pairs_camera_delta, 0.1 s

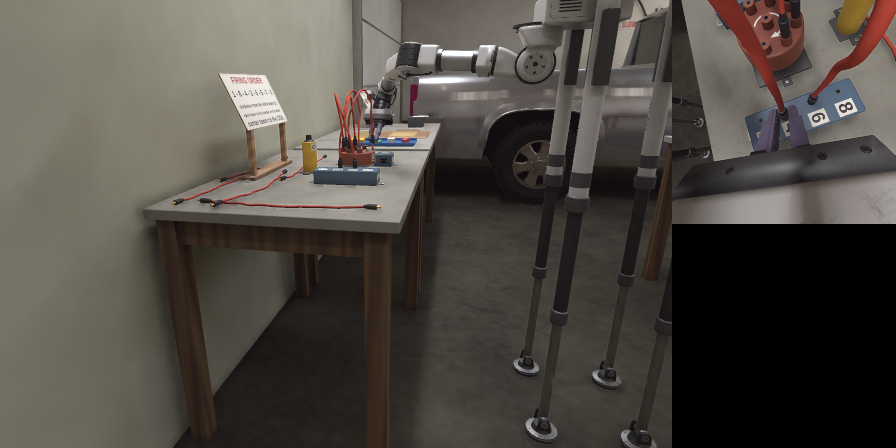R 146 -334 1653, -25 92 -30, -91 -11 40, 14. Base. Camera 1102, -3 -95 -31

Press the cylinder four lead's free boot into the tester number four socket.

position x=-3 y=+8 z=-9 rotation rx=-2.9 ry=+0.3 rz=+1.1 grip=-14 | base forward=+0 left=+0 turn_left=+0.0
